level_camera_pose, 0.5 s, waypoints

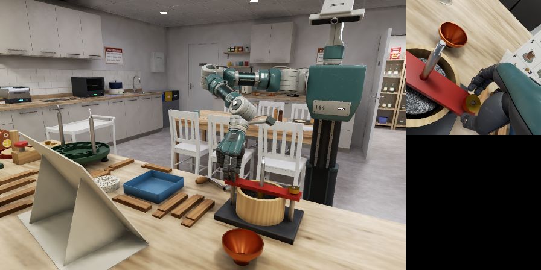R 105 318 763, 2 100 1, -47 2 -88, 39, tips 15 20 124, 23 74 125, 7 74 125, -10 40 66, -22 39 59. Base. Camera 447, 0 24 97, 100 -1 0
R526580441502600501453502412039t500500500i500500500m500500500r500500500l500500500 B500500500

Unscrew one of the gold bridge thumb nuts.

R526579440500600501400500505039m500501500l501500500
